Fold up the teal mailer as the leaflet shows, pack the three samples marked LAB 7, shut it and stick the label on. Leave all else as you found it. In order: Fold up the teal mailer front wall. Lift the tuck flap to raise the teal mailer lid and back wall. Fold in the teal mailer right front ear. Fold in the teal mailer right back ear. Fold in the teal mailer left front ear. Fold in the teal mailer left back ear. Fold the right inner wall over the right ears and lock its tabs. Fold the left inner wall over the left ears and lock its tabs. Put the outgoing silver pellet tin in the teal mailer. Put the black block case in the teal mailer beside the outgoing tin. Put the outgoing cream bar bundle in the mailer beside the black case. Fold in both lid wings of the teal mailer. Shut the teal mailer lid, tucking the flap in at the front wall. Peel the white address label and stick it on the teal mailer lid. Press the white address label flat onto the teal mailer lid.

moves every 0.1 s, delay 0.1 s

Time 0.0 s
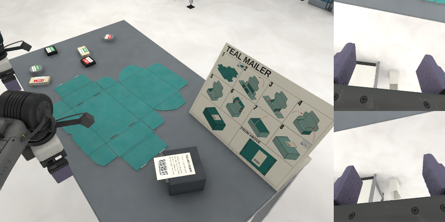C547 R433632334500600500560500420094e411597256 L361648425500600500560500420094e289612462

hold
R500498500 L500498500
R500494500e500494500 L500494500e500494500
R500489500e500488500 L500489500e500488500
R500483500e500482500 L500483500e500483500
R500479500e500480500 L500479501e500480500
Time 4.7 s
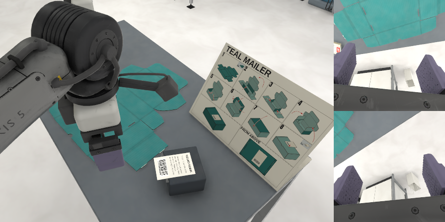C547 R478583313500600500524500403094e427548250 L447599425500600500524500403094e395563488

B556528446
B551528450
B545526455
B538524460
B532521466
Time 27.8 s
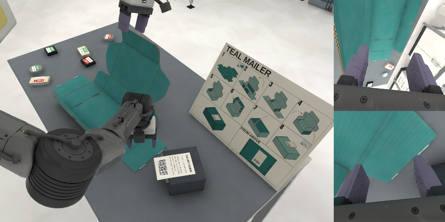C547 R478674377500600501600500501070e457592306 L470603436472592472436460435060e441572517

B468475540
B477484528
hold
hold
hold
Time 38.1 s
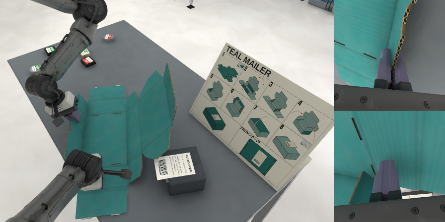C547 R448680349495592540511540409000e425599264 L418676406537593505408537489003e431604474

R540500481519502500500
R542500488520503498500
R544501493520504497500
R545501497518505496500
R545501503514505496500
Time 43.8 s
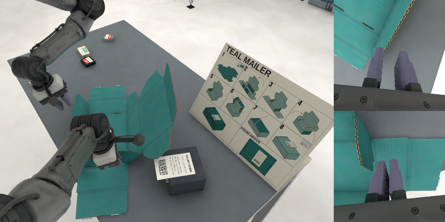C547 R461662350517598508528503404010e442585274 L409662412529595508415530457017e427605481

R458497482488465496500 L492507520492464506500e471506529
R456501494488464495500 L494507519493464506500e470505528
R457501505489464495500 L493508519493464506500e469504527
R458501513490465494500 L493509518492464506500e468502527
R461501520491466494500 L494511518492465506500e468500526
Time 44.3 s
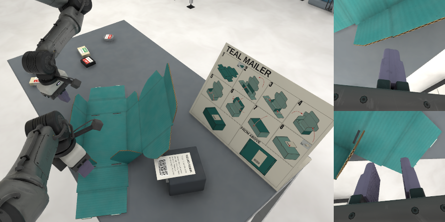C547 R438660346524597501579481442035e441581271 L405666422512599509459513410000e411608497

R463502527491467494500 L494515517492465506500e468499524
R466502534491468493500e517524553 L495521515493469505500
R470503539492471493500e510530556 L496528512496479503500
R476508539494476494500 L497526507497488501500
R487515534496483496500 L499514502
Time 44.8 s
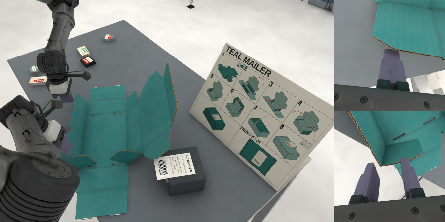C547 R420661363535594503594465498035e449592295 L402677430500600501509501400000e396609508

R495516525498491497500
R499510511
R499503502500499500500
R500500499
hold
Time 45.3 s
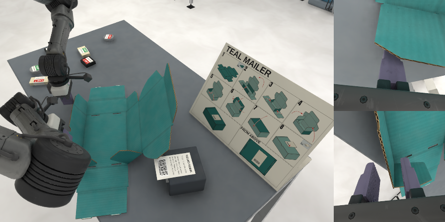C547 R418666371538592504592462511035e450599309 L402678430501600500512500401000e394609508

R502504500
R505514500501500498500
R507520500501500497482e492512495
R507519500e491513493
R506515501500500499465e492511493
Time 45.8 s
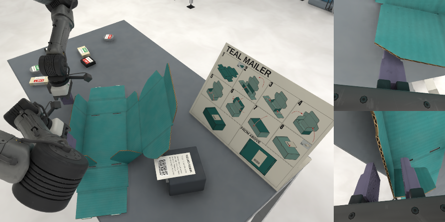C547 R420672372540591505591459511035e448601308 L402678430501600500512500401000e394609508

R505510500e495506496
R502506500e497503498
hold
L501503501500500501500
L504509501
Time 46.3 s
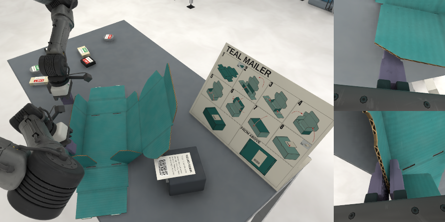C547 R422676372541591505590459511003e446605306 L402679430501600500512500401000e394609508

L510510503501499501500
L516506506
L524499509500500500500
L531495510
L535493503
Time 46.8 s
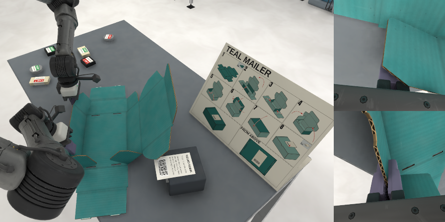C547 R422676372541591505591459510003e446605306 L410681433499600500512501401000e396608509

L538493492e524495490
L536494480
L529496470
L519499467
L511502471
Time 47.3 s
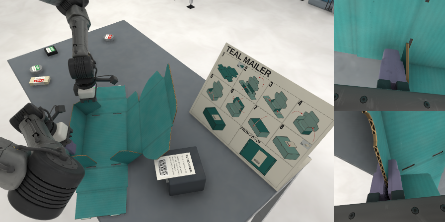C547 R422676372541591505591459510003e446605306 L428678425499600500512500401000e407608502

L506505476
L503508478
L500509479
L495505480
L493501485e504505489
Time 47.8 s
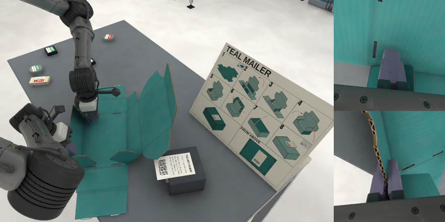C547 R422676372541591505591459511003e446605306 L430681412499600501512501401000e413614490

L495500493
L499500498
hold
hold
L496500497
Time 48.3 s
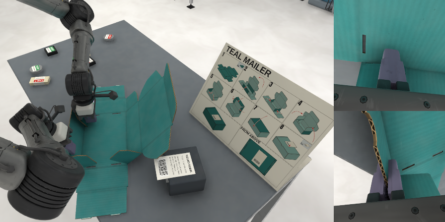C547 R422676372541591505590459511003e446605306 L428681409499600500512501401000e414615487

L495500496
L502500505
L512499518499500500500
L513495527496500499500
L507492529492500499500
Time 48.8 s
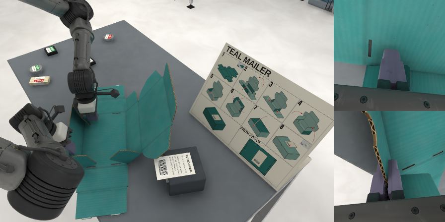C547 R422676372541591505590459511003e446605306 L430681413500600499512499401000e413614489

L501495533483500498500
L501500536476500497500e463475551
L510501537477500497500
L523500534481500498500
L530500532482500498500
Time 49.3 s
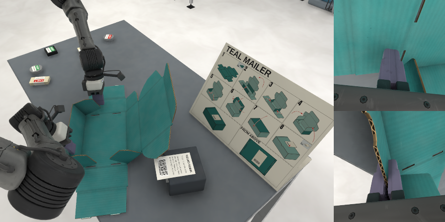C547 R421676372541591505590459511003e446605306 L434680431503594467511467406000e399603511

L531500532482500497500
L534500528482499495500
L538501523481497493500
L541501518482496492500
L543501514483495492500
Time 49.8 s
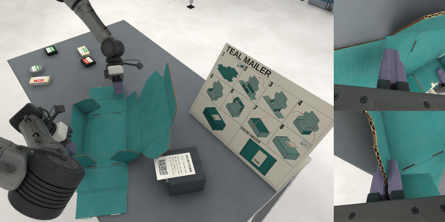C547 R422676372541591505590459511003e446605306 L453680446512577438510437423000e395598517

L545501508487495493500
L544501500492495494500
L535500484496496495500
L520500472
L496500477504499499500e508494499
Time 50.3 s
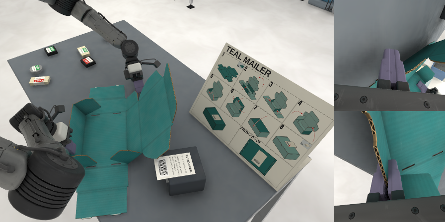C547 R422676372541591505590459511003e446605306 L474680445525564427508424436000e397608508

L477500491509499500500e500481514
L473502498513499501500e505475516
L478502494515499502500e516474509
L483500489515500502500e520476503
L483501489515500502500e514486500
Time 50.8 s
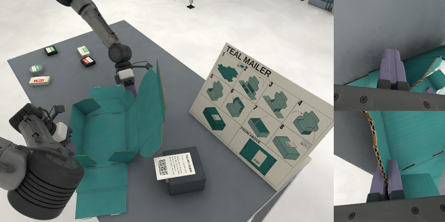C547 R422676372541591505591459511003e446605306 L465681439526577442510438422000e402600511

L483499488519500503500e510497495
L484492482526501505500e516503487
L488488476531501506500e528505476
L492490473533500508500
L494495474528500508500
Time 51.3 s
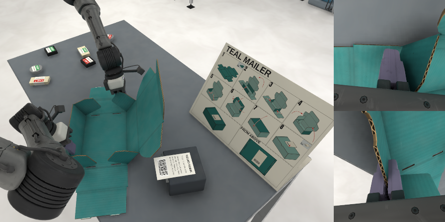C547 R422676372541591505590459511003e446605306 L456678430518596480511478403000e411597506

L495502478517500508500
L494508482507500507500
L494512482502500505500
L496512479
L503507477
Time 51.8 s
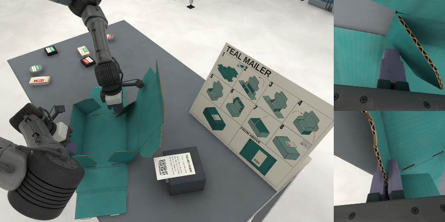C547 R422676372541591505591459510003e446605306 L454681419507600502513501401000e424602490

L510501480
L513499485
L506500497e505497495
L492500514
L487497526500500499500
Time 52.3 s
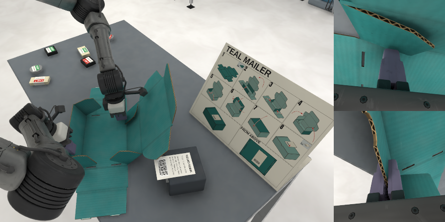C547 R422676371541591505590459511003e446605306 L457681413507600501512500401000e427604482

L493491529501500497500
L502487527499500494500
L506490530494500492500
L503495527492500493500
L501498515
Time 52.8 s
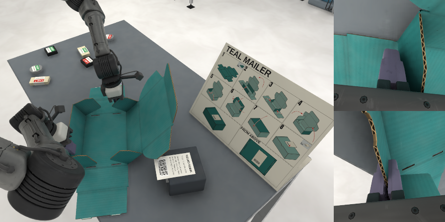C547 R422676372541591505590459511003e446605306 L455677429516599497512495401000e420599497

hold
hold
hold
hold
hold
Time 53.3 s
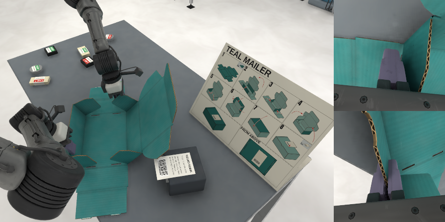C547 R422676372541591505590459511003e446605306 L455677430518598494512492401000e416598501

R500500500500500500525 L500500500
hold
hold
hold
hold
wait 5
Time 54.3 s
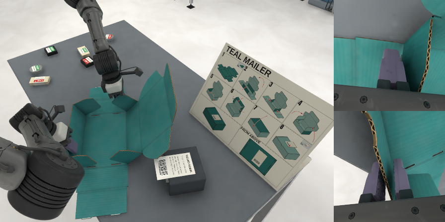C547 R422676372541591505590459511021e446605306 L455677430518598494512492401000e416598501

hold
hold
R498496500 L500493502
R495489499 L499480506e500486509
R494485499 L499472508500506500540e500479514
R493483499 L498472508501515500540e500478514
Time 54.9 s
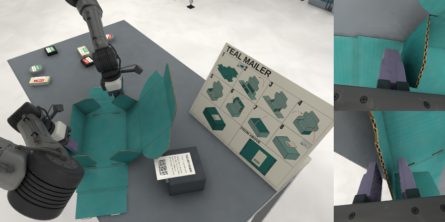C547 R421674371541591505590459511028e446604306 L455673431518598494512492401000e416596503

R493476496500503501540 L498476505502523499540e501480511
R494463489501508504540 L498480503502527499540e502480509
R504464479503517507540 L498483501501528500540e503482506
R520478469505528510540 L497484498501527500540e504483504
R530493463506535512540 L496486496502528499540e505484503
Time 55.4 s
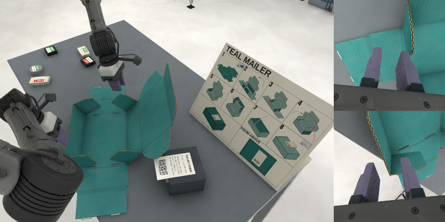C547 R419659367536593503593464499040e447599300 L454661434516598489472494404030e417585508

R532502464507537513540 L496487495502528499540e506486501
R530506467507537512536 L494489494502528500540e507488499
R529507469506537511500 L493490492501528500537e507488498
R529510469506538510500 L492492490501528499500e508490496
R530513469506539509500 L492493489502528499500
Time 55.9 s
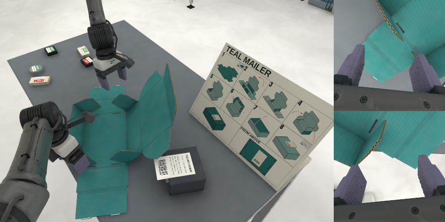C547 R434659349514599497576487436085e437591272 L451654431510598485428497430075e420578509

R530518469505538507500 L490497488502528500500
R530525470505537506500 L490502488502528500500
R524534477504530504500e488506492 L491510491501525499500
R514539486503519502500e494512502 L494516493501522499500
R505532494501508500500 L496516497501515500500
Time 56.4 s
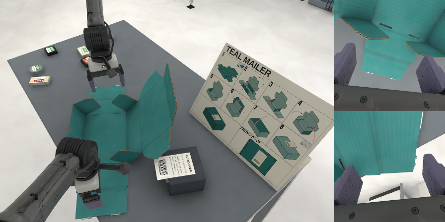C547 R450671333500600502520502402094e427591261 L446654425504599485403500474094e425575505

R501516498500502500500 L498508498500507500500
L500502500
hold
hold
R500500500 L499508499
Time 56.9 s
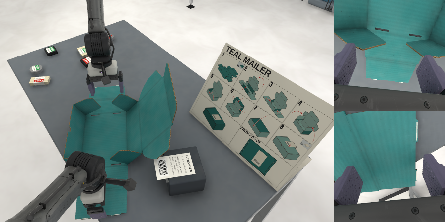C547 R451679332500600503512504401094e426594262 L446658424502599485401500488094e426577503

L498514498500500500497
L494513497
L491508498
L488506499
L488507499500499501493
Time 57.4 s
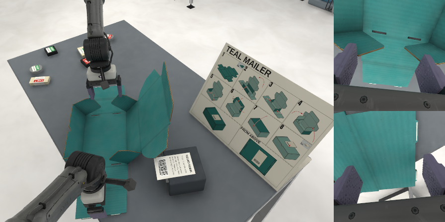C547 R451679332500600503513503401094e427594262 L444662423503599484401501488091e426580502

L490508499
L494507499501500501488e502502497
L498507500
L499507500500500501484
L499507500
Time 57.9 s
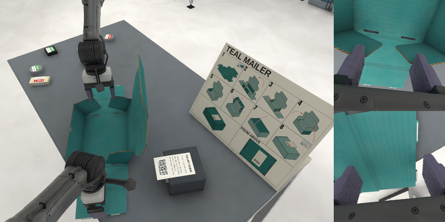C547 R451679332500600503513503401094e427594262 L440664423503599485401501488070e426582501

L499507500500500501486
L500507500
L500507500500500501487
L500508500
L500507500500500500488
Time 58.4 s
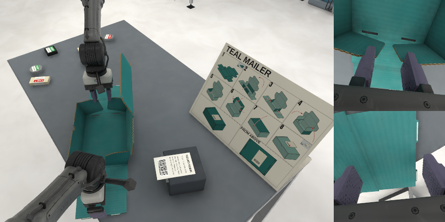C547 R451679332500600503513503401094e427594262 L440667423502599485401500487037e426583501

L500508501
L500507501500500500490
L500508501
L500507500
L500506500
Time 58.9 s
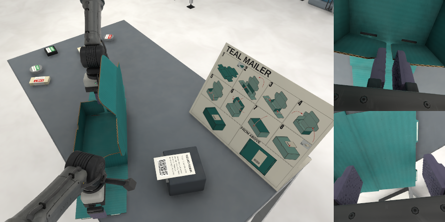C547 R451679332500600503513503401094e427594262 L440669423502599484401500488014e425584501

hold
hold
R499510500
R499520500
R499521500
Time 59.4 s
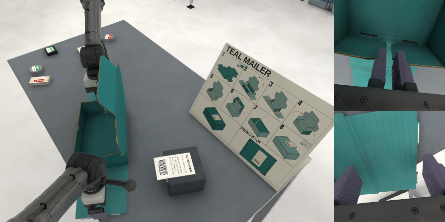C547 R451682332500600503513503401094e426595263 L440669423502599484401500488013e425585501

R500514499499501500494
R500508499
R500509500499500500494
hold
R499509501
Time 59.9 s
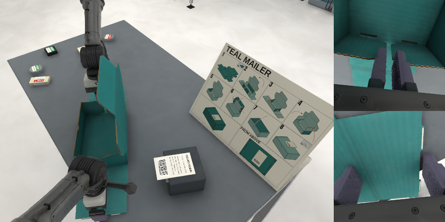C547 R451686332500600503512503401093e426598265 L440669423502599484401500488013e425584500

R499509500499500500494
hold
R499509499499500500494
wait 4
R499508500498500499500
hold
R499507500497500499500
R499506500495500499500
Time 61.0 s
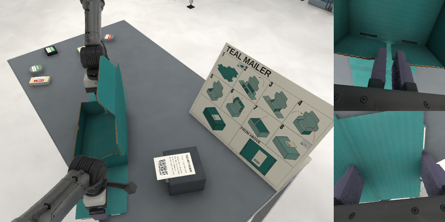C547 R451686332500600503512503401088e427598265 L440669423502599484401500488013e425585501

R499503501489500498500
R499500501482500498500
R499498503479500498500
R499498504479500498500e520507529
R498499505479500497500e519507531
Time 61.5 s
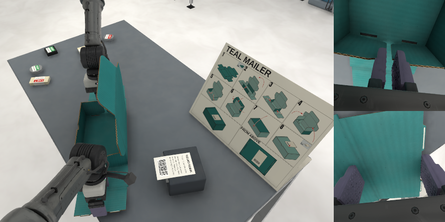C547 R451683332503598480512480403087e431599270 L440669423502599484401500488013e425585500

R498499506479500497500
R498500507479500497505
R498501507480500498500
R498502508481500498505
R498503509482500498500
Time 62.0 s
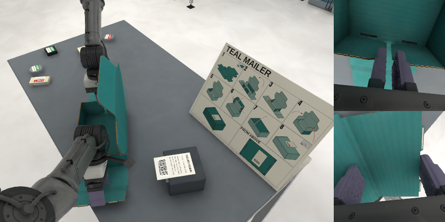C547 R451679334507585447510447416084e439602285 L440669422502599484401500488013e425584500

R498505507488500498505
R498508504497500500505
R499509500508500501505
R499510497516500502513
R500510495519500502500e491491470
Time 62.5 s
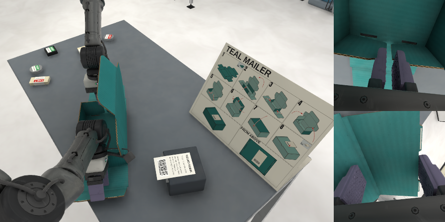C547 R451678335507581442510442419081e441604291 L440669422502599484401500488013e425585500

R500510494519500502500
R500509495519500503500
R500509495517500502500
R499506498511500501500
hold
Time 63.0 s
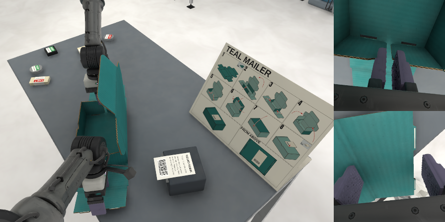C547 R451681331504596472512471405092e434600275 L440669422502599484401500488013e425584501

hold
hold
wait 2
R498500504512500502500
R499497504524500503500
R499494500529500503500
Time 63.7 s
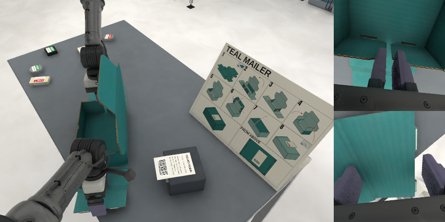C547 R451681333503598479512479403094e432599271 L440669423502599484401500488013e425585500

R500491499530500504500e477484467
R499491502532500505500e478484471
R500490505533500504476e479488476
R499490506529501503500e483492483
R499490506522501502460
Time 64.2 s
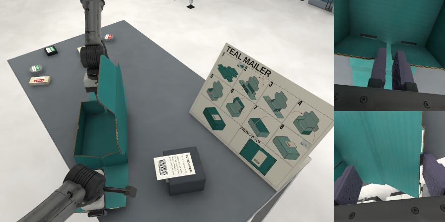C547 R450677334495594534512535407094e420592256 L440669423502599484401500488013e425584501

R500489506514500501460
R500489505508501500460
R501491502504504495460
R502495499503508489460
R502496498503510486468
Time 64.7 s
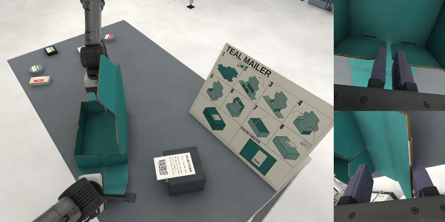C547 R451672336498583556510556418052e416590251 L440669423502599484401500488013e425584500

R503495497503509487460
R502496498502505492466
R500498499501502497500
R500500500
hold
